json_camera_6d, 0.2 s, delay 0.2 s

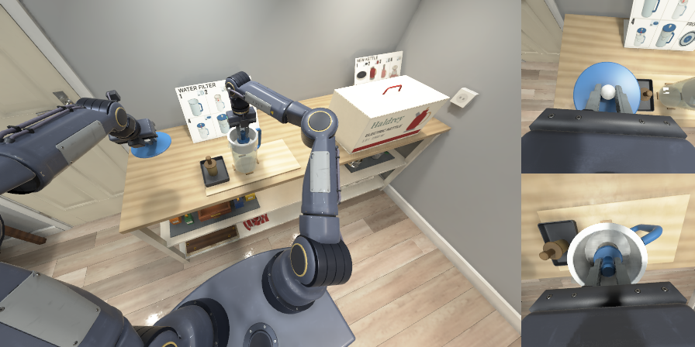R -77 -168 768, -1 60 80, 94 -27 21, 23. L -393 -119 608, -18 5 98, 95 -24 19, 25. Camera 715, 0 -61 -79
{"right": {"position": [-0.077, -0.168, 0.768], "rotation": [-0.343, -0.756, 0.557, 0.939, -0.270, 0.212], "gripper": 0.023}, "left": {"position": [-0.393, -0.119, 0.608], "rotation": [-0.245, -0.970, 0.004, 0.953, -0.240, 0.185], "gripper": 0.025}}

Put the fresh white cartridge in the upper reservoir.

{"right": {"position": [-0.077, -0.147, 0.795], "rotation": [-0.343, -0.755, 0.558, 0.939, -0.269, 0.212], "gripper": 0.048}, "left": {"position": [-0.393, -0.120, 0.608], "rotation": [-0.245, -0.969, 0.004, 0.953, -0.240, 0.185], "gripper": 0.000}}
